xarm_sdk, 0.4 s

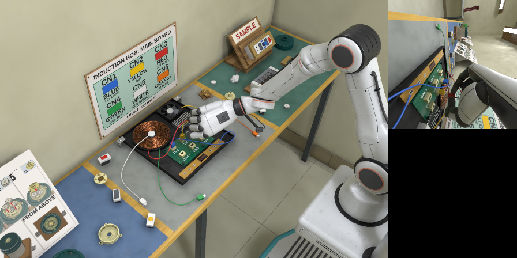R 686 102 86, 80 7 -60, -1 99 10, 2, tips 25 50 154, 26 81 157, 9 64 89, -14 61 79, -31 59 72. Base. Camera 10 858 1153, 45 -52 -73, -75 -66 0
arm.set_servo_cartesian([685.5, 102.2, 86.4, 170.3, 52.8, 173.0])
arm.set_gripper_position(10)
arm.move_thumb(24.8, 49.8, 154.1)
arm.move_index(26.4, 81.3, 156.6)
arm.move_middle(9.1, 64.1, 88.9)
arm.move_ring(-14.1, 60.5, 79.1)
arm.move_little(-31.3, 59.4, 71.7)
base.move(0.0, 0.0, 0.0)

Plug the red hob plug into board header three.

arm.set_servo_cartesian([715.6, 76.1, 59.7, 168.0, 59.2, 169.8])
arm.set_gripper_position(0)
arm.move_thumb(26.6, 64.9, 147.1)
arm.move_index(28.8, 66.2, 148.1)
arm.move_middle(9.1, 63.5, 88.8)
arm.move_ring(-14.3, 60.6, 79.1)
arm.move_little(-30.4, 58.7, 71.9)
